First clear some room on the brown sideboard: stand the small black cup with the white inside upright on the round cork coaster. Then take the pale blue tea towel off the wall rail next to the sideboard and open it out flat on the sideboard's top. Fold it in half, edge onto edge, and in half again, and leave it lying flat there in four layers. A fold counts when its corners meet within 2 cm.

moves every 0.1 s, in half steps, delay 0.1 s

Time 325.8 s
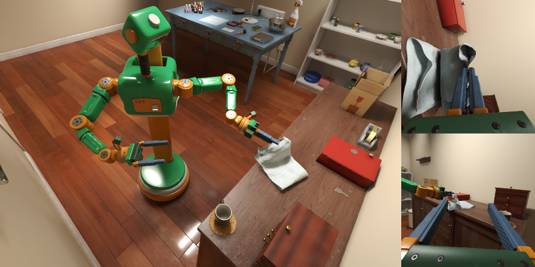C546 R477647371598479499499500400080e381653407 L594659393582510444503401487003e542636475

L493526514498498501500
L494526513
L493526512498500501500
L493526512497500499500
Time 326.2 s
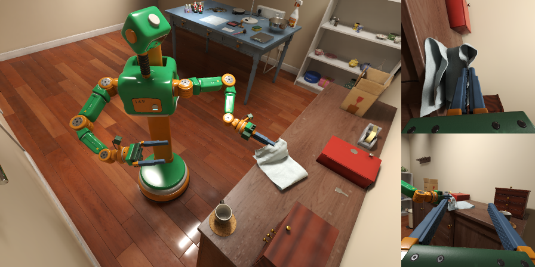C546 R477647371598479499499500400080e381653407 L592665396583510445504401488003e542636475

L493524512
L495520511
L496514508500500500500
L496508505
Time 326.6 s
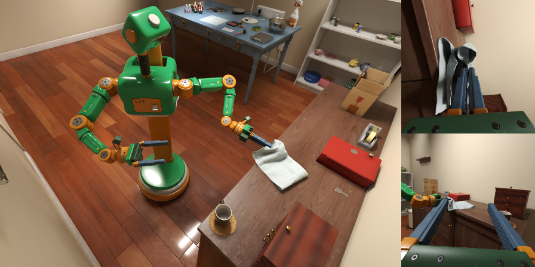C546 R477647371598479499499500400080e381653407 L591670398583509444503401490003e542637474

L498504504
hold
hold
hold
R506504506
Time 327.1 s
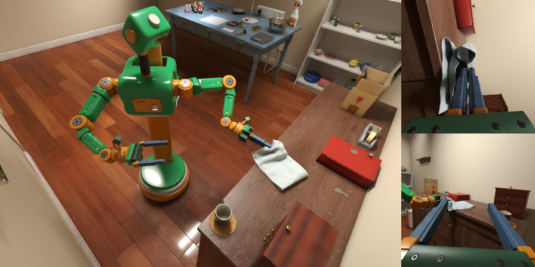C546 R477647371598479499499500400080e381653407 L591671399583509444503401490003e542637474

R519512511499500503500
R535520517500502507500
R549528523499502510500
R559536528501502512500
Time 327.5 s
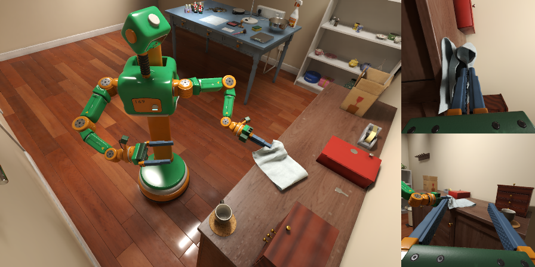C546 R483650373599483499498500400080e383654406 L591671398583509444503401490003e542637474

R564540532502502513500
R566540531502500513500
R566540531500500514500
R567542532500502514500
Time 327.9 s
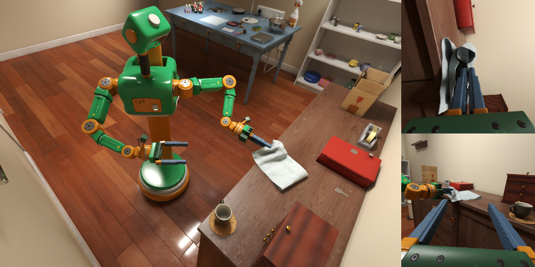C546 R498659380600492498498500400080e392657405 L591671399583509444503401490003e542637474

R567542532500502514500
R566540531499502513500
R566540531499502513500
R561538527502502513500
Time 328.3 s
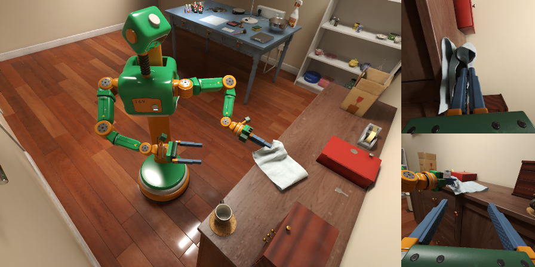C546 R513669386600502497497500400080e404659406 L591671399583509444503401490003e542637474

R553534525501502512500
R537524519501502509500
R523514513
R509506506499500503500
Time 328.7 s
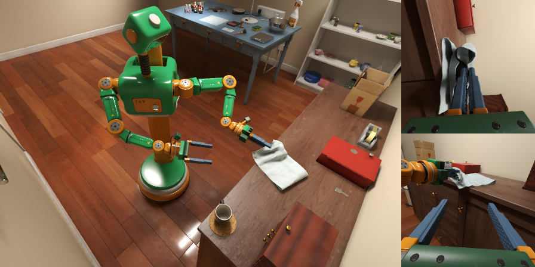C546 R524675391599509496495500400080e416659409 L591671399583509444503401490003e542637474

hold
hold
hold
hold
L498502504
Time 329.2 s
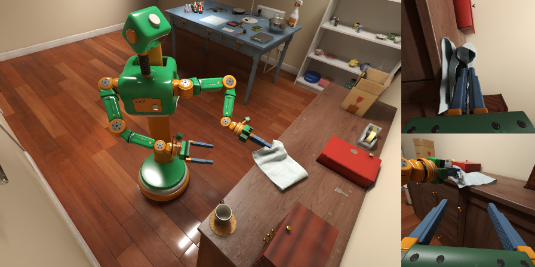C546 R525676391599510496496500400080e418659410 L591671398583509444503401490003e542637474

L498506504497500499500e497508499
L497510507
R499500503 L497512507499500498500
L497512507499500498500
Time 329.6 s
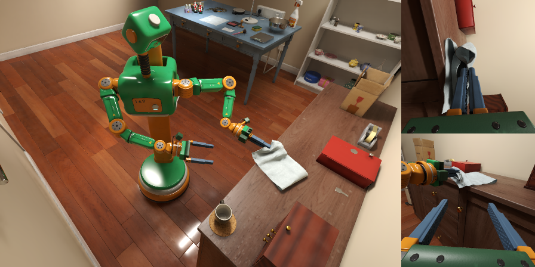C546 R525676391599510496496500400080e418659410 L591673399583507444503400491003e542638474

L498512508497500499500
L497512509497500499500
L497512507
L499510506e504498485
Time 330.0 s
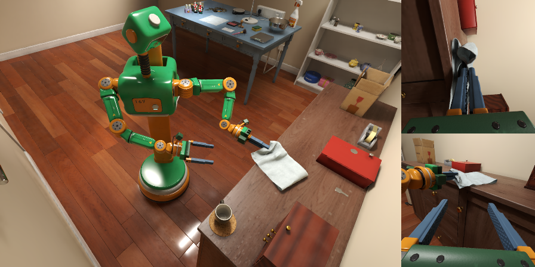C546 R525676391599510496496500400080e418659410 L591676401583505444502400493003e543638472

L499506506499500498500e504492488
L498504504e502496489
Le503498493
hold
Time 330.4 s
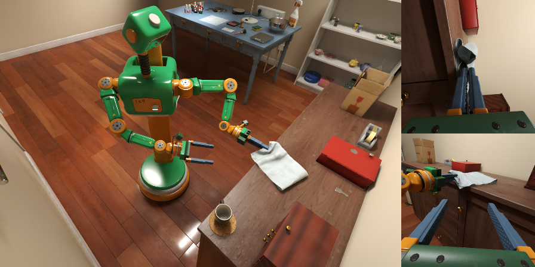C546 R525676391599510496496500400080e418659410 L591678401582504444501400494003e543637470

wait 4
L497498502
L497496502500500500510
L498494501500500500507
L498494501500500500509
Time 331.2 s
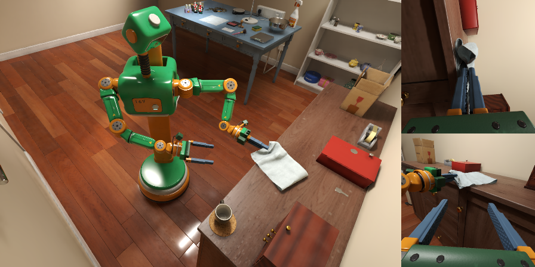C546 R525676391599510496496500400080e418659410 L591678401583505444501400494007e543637470

hold
L497496502
hold
L493498504
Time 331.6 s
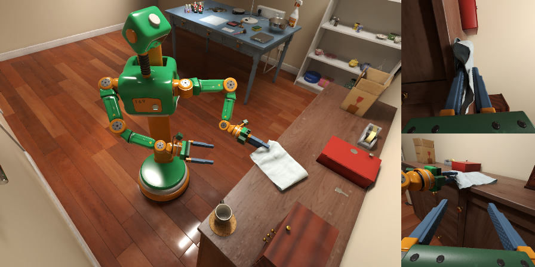C546 R525676391599510496496500400080e418659410 L591677401583505444501400493016e543637471

L491500508
L488500511
L483498511
L482498512
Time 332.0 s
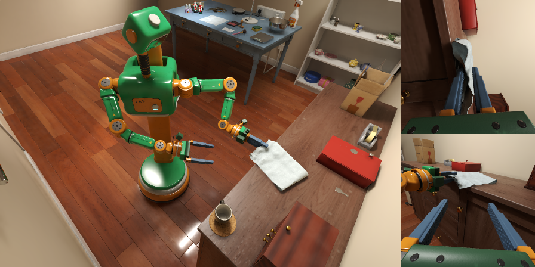C546 R525676391599510496496500400080e418659410 L589677402583505444501400493016e543637471

L478498514
L475498517
L472500519
L473500520
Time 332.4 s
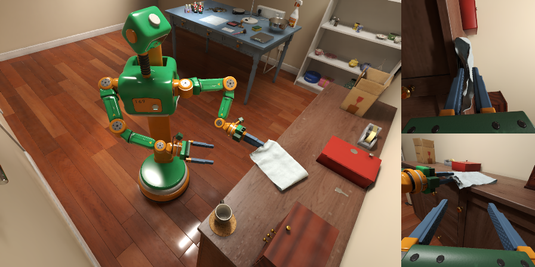C546 R525676391599510496496500400080e418659410 L584677405583505444501400494016e542636473

L476498518
L480498513e498494494
L485498510
L492498506
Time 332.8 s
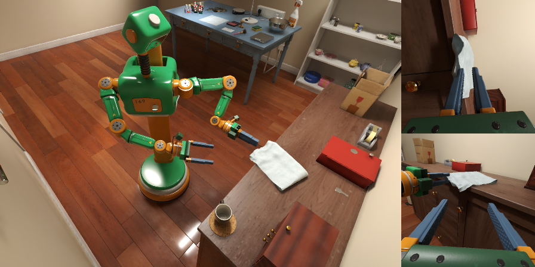C546 R525676391599510496496500400080e418659410 L579677409583505444502400493016e542635474

hold
hold
L497500502
hold
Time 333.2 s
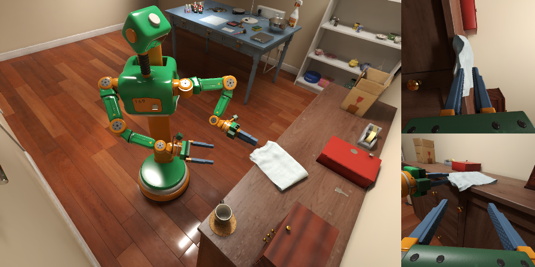C546 R525676391599510496496500400080e418659410 L578677410583505444501400494016e542635473

hold
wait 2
L498498501500500500506
L493500504
L488502508501498502521
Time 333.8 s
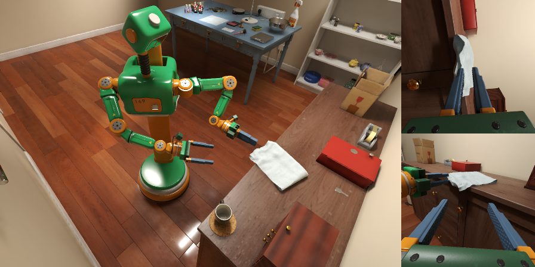C546 R525676391599510496496500400080e418659410 L578677410582505444502400493017e542635473

L479506512501496504500
L470508513501496504515
L467514508
L471520503499496503509e509514456
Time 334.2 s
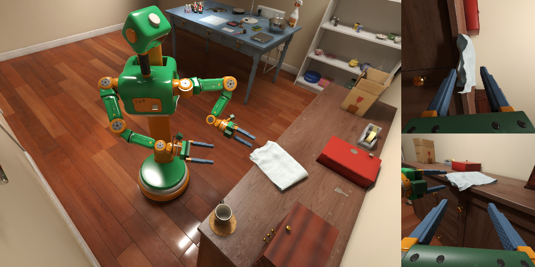C546 R525676391599510496496500400080e418659410 L574678412584507446504400493053e543635472

L474524493
L476526485498498501509
L479530483497496499500e498532443
L481530482497496499507e494534451
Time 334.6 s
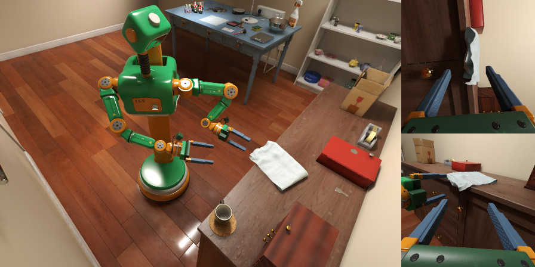C546 R525676391599510496496500400080e418659410 L568684410584508447506400494071e544640461

L481528482498498501500e491534461
L481526486497498502500
L486518490
L491510494
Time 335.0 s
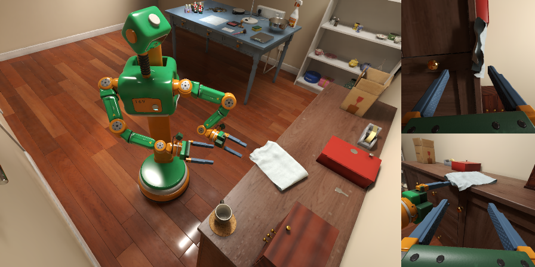C546 R525676391599510496496500400080e418659410 L564690406586507449506400496078e542647451

L494504499500500500500
hold
hold
L497496499
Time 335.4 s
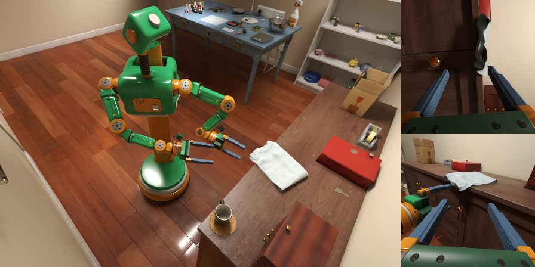C546 R525676391599510496496500400080e418659410 L563692405586507449506400497078e542649449

L495492496
L493486493
L489480491e501500509
L487474487e503500515
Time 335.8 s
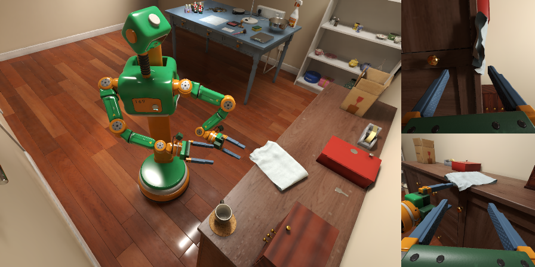C546 R525676391599510496496500400080e418659410 L562690404586507449506400497078e542648449

L486472486e503498512
L487474487e501502509
L488478489e501504509
L490482492e502500506
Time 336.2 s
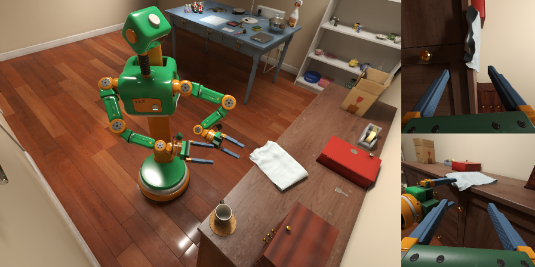C546 R525676391599510496496500400080e418659410 L560684401586508450507400496078e542648452

L493488497e501500504
hold
L497498499
hold
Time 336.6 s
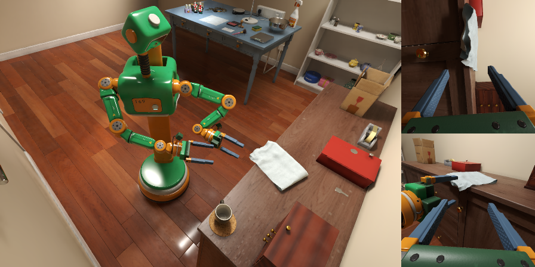C546 R525676391599510496496500400080e418659410 L559682400586507450507400496078e542649453

hold
L501498504500504500497
L504498507500506500481
L511496509499510498500
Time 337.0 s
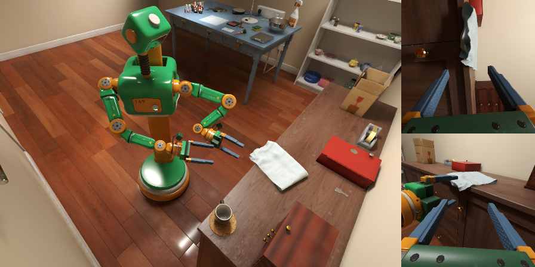C546 R525676391599510496496500400080e418659410 L559682400585507448506400496068e543648453

L517496511500516500481
L520496516502518499500
L520494516502518499489
L519494511500516500500
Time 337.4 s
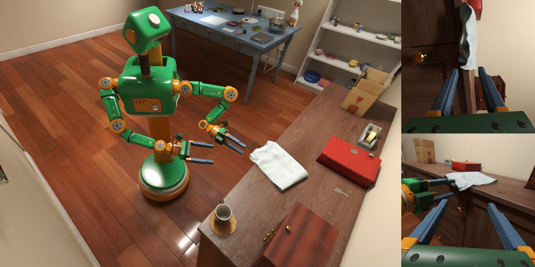C546 R525676391599510496496500400080e418659410 L563682402578507438505400495031e544641459

L518496505500512500500
L513498498500508500500
L511498495500504500500
L510498493500504500500
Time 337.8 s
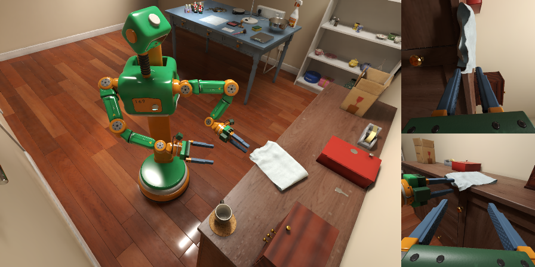C546 R525676391599510496496500400080e418659410 L567681402572507431505400495029e544634462

L509498492
L504498495500502500500
L502498499
L500500500
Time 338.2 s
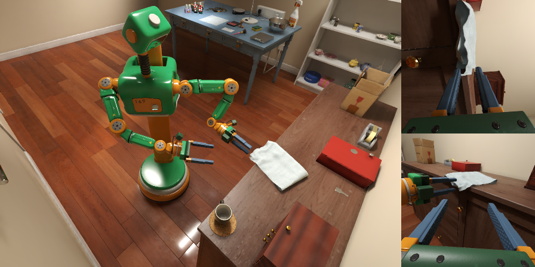C546 R525676391599510496496500400080e418659410 L569681401571507430505400495029e544633463

hold
hold
L500498500
L503498498
L506498494
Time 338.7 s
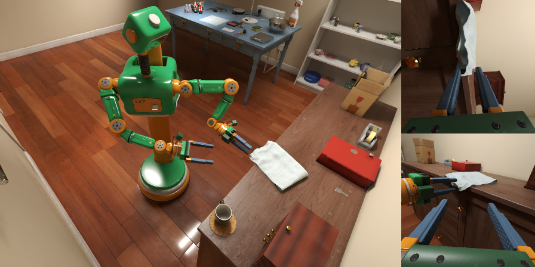C546 R525676391599510496496500400080e418659410 L570681400571507430505400495029e544633463

L507498493
L509498492498500501500
L509498492498500501497
L507498493
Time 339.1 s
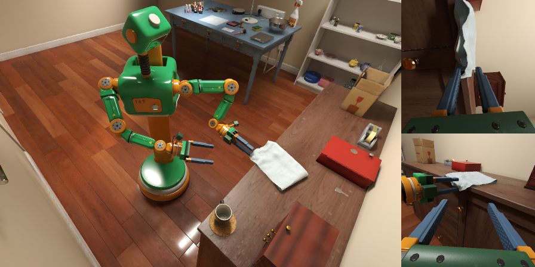C546 R525676391599510496496500400080e418659410 L572681398571507430505400495029e544633463

L507496493
L506494494
L503492498500500500496
L502492499
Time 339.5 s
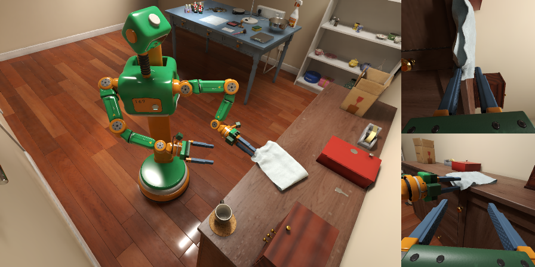C546 R525676391599510496496500400080e418659410 L574680396571507430505400495026e544633463

L502494499
hold
hold
hold
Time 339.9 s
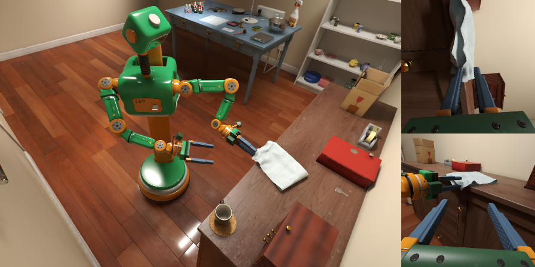C546 R525676391599510496496500400080e418659410 L575679396571507430505400495022e544632463

L498498501499500498478
hold
hold
hold
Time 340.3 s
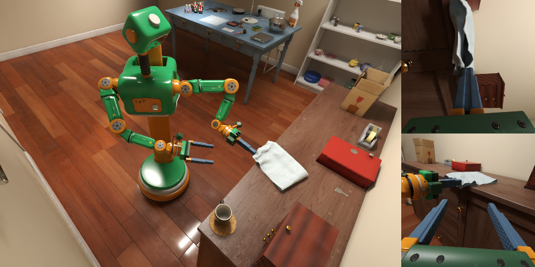C546 R525676391599510496496500400080e418659410 L575679396571506430505400496000e544632463

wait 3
L495498503
L491498508500498500500
L487498513
L482498517500498500500
L479498519
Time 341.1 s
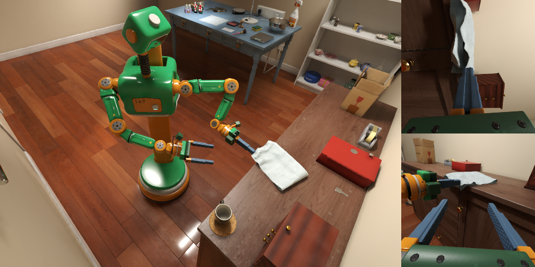C546 R525676391599510496496500400080e418659410 L573679397571507430505400495000e544632463

L479500519500498500515
L481500518
L481502515500496500535
L485504510500494500500
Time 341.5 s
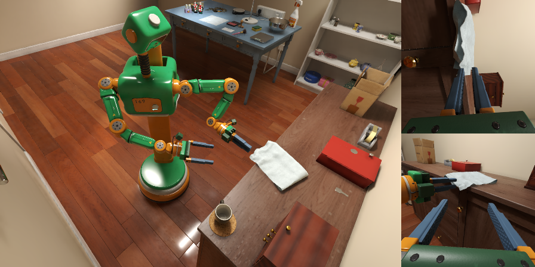C546 R525676391599510496496500400080e418659410 L569679401572507431505400495015e544632463

L487506506500496500526
L487506506500496500500
L490504507500496500509
L493504504
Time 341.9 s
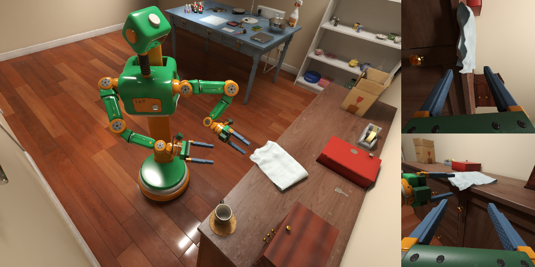C546 R525676391599510496496500400080e418659410 L566681403575507434506400495062e544635462

L495502503499498498500
hold
hold
hold
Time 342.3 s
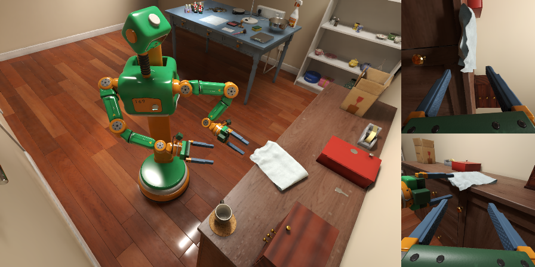C546 R525676391599510496496500400080e418659410 L565681403576507435505400496070e544637461

L498498501503502498500
L498500501506504494493
L498502501509508489500
L498502501515512483493
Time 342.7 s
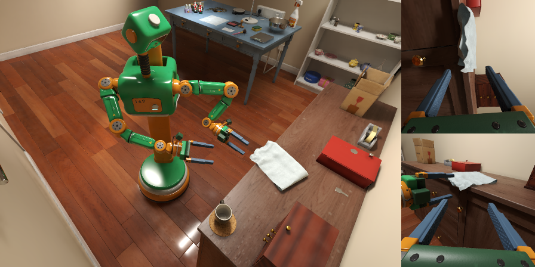C546 R525676391599510496496500400080e418659410 L565681403575507434503400493063e544636461

L498502501517514479500
L499504503519516478494
L501504502519516478500
L500504500519516478493
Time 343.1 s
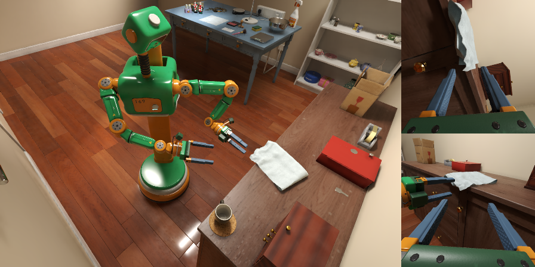C546 R525676391599510496496500400080e418659410 L565682403569505428487403481050e544635462

L498504501521516477500
L499504503521516477493
L499504503519516478500
L499504503519516478495
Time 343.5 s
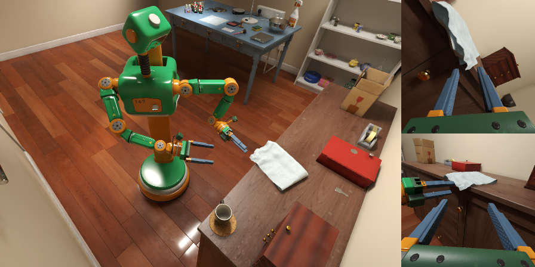C546 R525676391599510496496500400080e418659410 L566683403560505420467411470036e544633463

L501504502519516478500
L502504499517514482497
L502504496513512484500
L503502493509510489500
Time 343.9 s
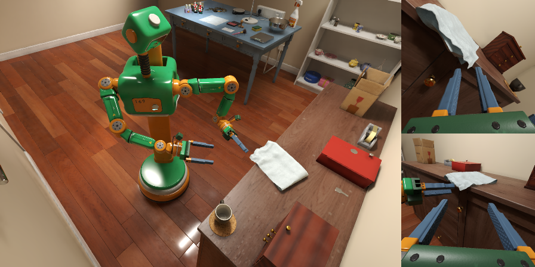C546 R525676391599510496496500400080e418659410 L566685403551508414449422463028e544630463

L504500492506508491500
L505500489504508495500
L505500489502506496500
L506498491501504497500
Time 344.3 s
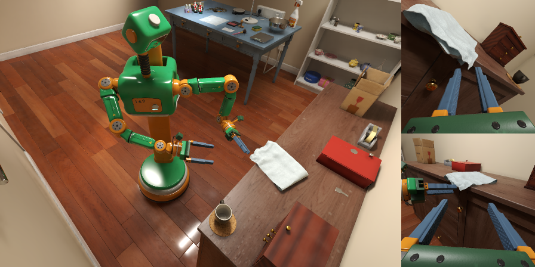C546 R525676391599510496496500400080e418659410 L568685401545509411441428463028e544630464

L503498493501504497500
L499498496
hold
hold
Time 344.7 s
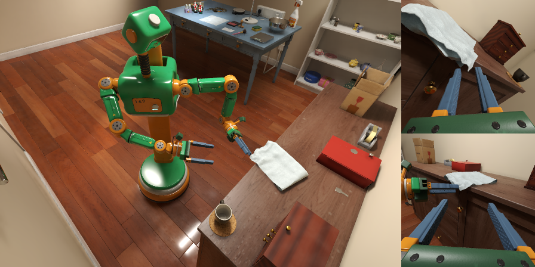C546 R525676391599510496496500400080e418659410 L569685399543509410439430464028e544630463

hold
L500500500
L502500496
L502498492
L502498489
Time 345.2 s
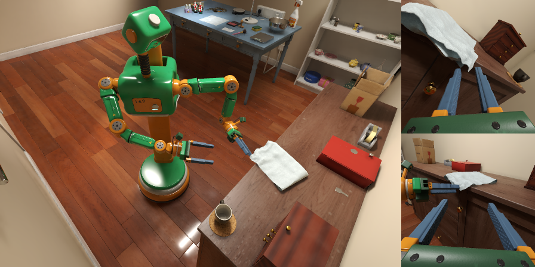C546 R525676391599510496496500400080e418659410 L569685398543509410439430464028e544630463

L504498488
L504498488500502500500
L504498488
L504498488
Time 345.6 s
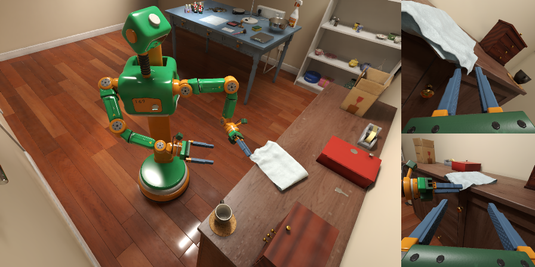C546 R525676391599510496496500400080e418659410 L570685395543509410439430464028e544631463

L502498492
L499500496
L499500498
hold
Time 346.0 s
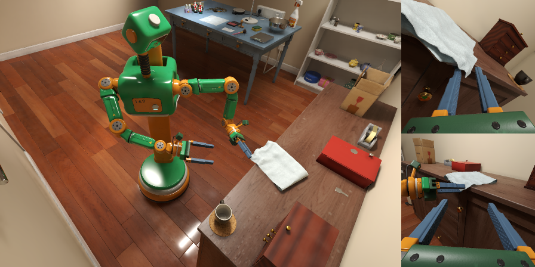C546 R525676391599510496496500400080e418659410 L571685393542509410439430464028e544631463

hold
L498498501500500500472
hold
hold
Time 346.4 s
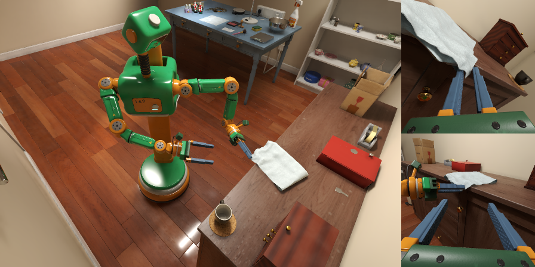C546 R525676391599510496496500400080e418659410 L571685392542509410439430464007e544631463

hold
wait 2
L498496501498500504500
L498492501495498511500
L498488501492496517500
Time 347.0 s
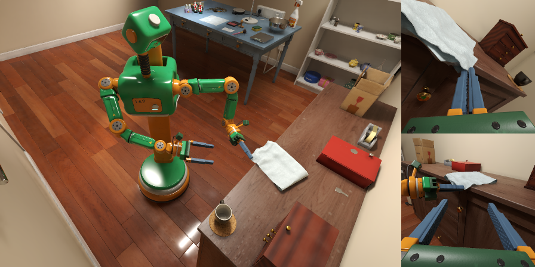C546 R525676391599510496496500400080e418659410 L571685392542509410441428465002e544631463

L498484501489496524500
L498480501486496529500
L500480500485496532500
L503480501486496533500
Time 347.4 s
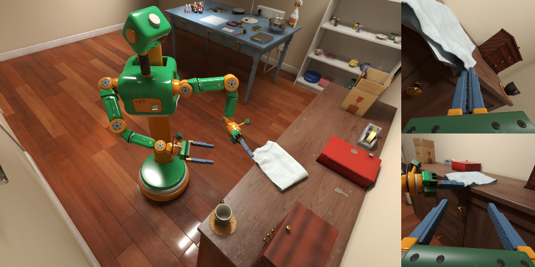C546 R525676391599510496496500400080e418659410 L572682392543510410457415470002e543628464

L507480503486494533500
L509480503485492532500
L511482505485492532500
L512482507486492533500
